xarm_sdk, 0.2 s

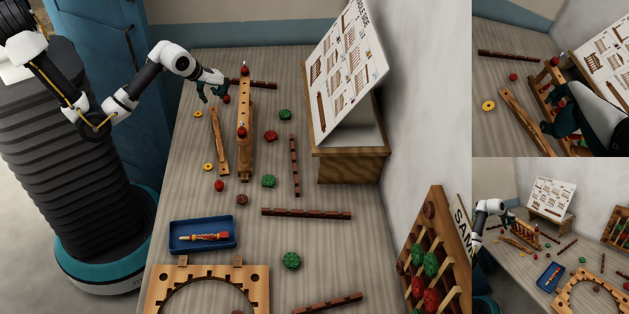R 478 -308 169, -1 1 -100, 100 -1 -1, 40, tips 15 19 124, 24 74 125, 6 75 125, -10 40 66, -22 39 60. Base. Camera 42 -1302 1024, 31 61 -73, 86 -51 -6
arm.set_servo_cartesian([478.4, -307.6, 169.0, -179.7, -0.4, 89.5])
arm.set_gripper_position(355)
arm.move_thumb(15.2, 19.1, 124.1)
arm.move_index(24.0, 73.8, 124.9)
arm.move_middle(6.2, 74.7, 125.1)
arm.move_ring(-10.0, 40.5, 66.2)
arm.move_little(-21.7, 38.6, 59.9)
base.move(0.0, 0.0, 0.0)

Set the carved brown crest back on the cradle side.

arm.set_servo_cartesian([467.6, -321.6, 136.5, -179.9, 0.0, 80.0])
arm.set_gripper_position(356)
arm.move_thumb(15.4, 19.1, 124.1)
arm.move_middle(6.1, 75.5, 125.2)
arm.move_little(-21.5, 38.6, 60.0)
base.move(0.0, -0.1, 0.0)
